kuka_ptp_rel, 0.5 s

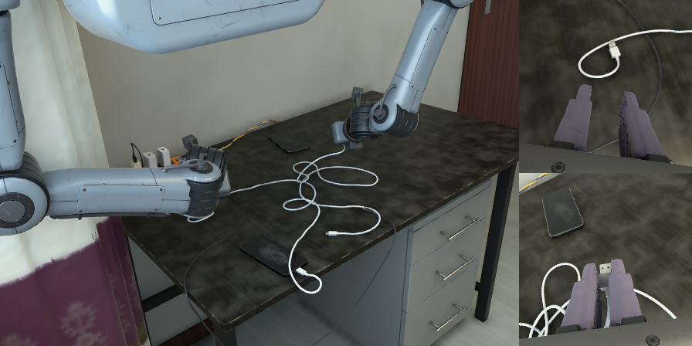R joints -19 68 -63 94 60 -30 -103, 275 -541 857, 75 -40 -53, -47 -88 0, 14. L joints 12 10 -99 90 56 -50 -157, 265 -108 845, 63 -29 -72, -42 -91 0, 30. Torso joints 572. Base. Camera -583 340 1380, 73 -52 -45, -60 -80 -7

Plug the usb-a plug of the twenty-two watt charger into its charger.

R: PTP_REL {A1 0.07, A2 -0.05, A3 0.02, A4 0.01, A5 -0.04, A6 -0.02, A7 -0.05}
R: GRIP(0.0)
L: PTP_REL {A1 0.05, A2 0.07, A3 0.04, A4 0.05, A5 -0.06, A6 -0.01, A7 0.01}
SET_base({forward 13.1, left 4.2, turn_left 6.56})
